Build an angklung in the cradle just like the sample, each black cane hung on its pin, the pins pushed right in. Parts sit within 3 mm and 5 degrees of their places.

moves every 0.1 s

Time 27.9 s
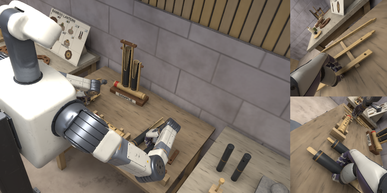C541 R538776468511599490425514564032t517523626i521570626m504569627r488580622l472582609e526706387 L432777547500600500579500439012t516467624i521440626m504441625r488432622l472430609e382694506

hold
hold
R500493501 L500492500
R500484501 L500483500
R500472501 L500472500
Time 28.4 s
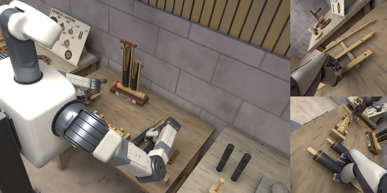C541 R538774469510599490425514564032t517524626i521571627m503571627r488580622l472582609e526706386 L432775547500600500579500439012t516467624i521440626m504441625r488432622l472430609e381693507

R500467500 L499467500e489486509
R500470500 L500470500
R500478500 L500479501
R500488500 L500490500
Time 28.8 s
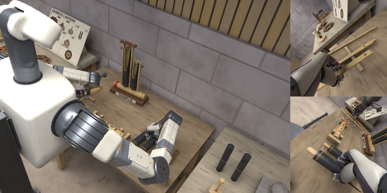C541 R538762469511599490425514564032t517524626i521572627m503571627r488580622l472582609e529704384 L432763547500600500579500439012t516467624i521440626m504441625r488432622l472430609e377688510

hold
hold
hold
R493496499505500496500 L504494494501504494500
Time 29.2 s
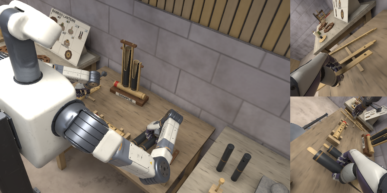C541 R538761468511599490425514564032t517524626i521572627m503571627r488580622l472582609e529704384 L432762547500600500579500439012t516467624i521440626m504441625r488432622l472430609e377688510

R485492498510500491500 L508488489503508489500
R479488496514500488500 L510483485503510485500
R477487496515500487500 L511482483503511483500
R477487496515499487500 L511482483503512483500
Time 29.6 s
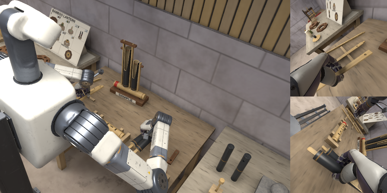C541 R531756468527596508427515567032t517524626i521572627m503571627r488580622l472582609e527706372 L437756541521598502568487428012t516467624i521440626m504441625r488432622l472430609e367686510

R478488497515499487500 L512483484503512483500
R478488497515499488500 L512484485503512483500
R478489497515500488500 L512483485503512483500
R478489497515500487500 L511483484503512483500e474488495
